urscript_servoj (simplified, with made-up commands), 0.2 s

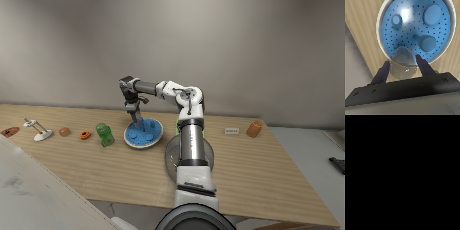R joints -15 106 -103 72 -71 83 -30, 636 480 109, 1 0 -100, -91 -42 0, 69. Torso joints 614. Base. Head 26 41. Camera 246 37 594, 68 33 -65, 44 -90 0
servoj([-0.2684, 1.8479, -1.7992, 1.2592, -1.2398, 1.4462, -0.5320])
rq_move(94)
set_torso([0.614])
set_base([0.000, 0.000, 0.0000])
set_head([0.4560, 0.7132])

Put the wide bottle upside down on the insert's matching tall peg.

servoj([-0.2655, 1.8508, -1.7961, 1.2642, -1.2379, 1.4466, -0.5308])
rq_move(74)
set_base([0.000, 0.000, 0.0001])
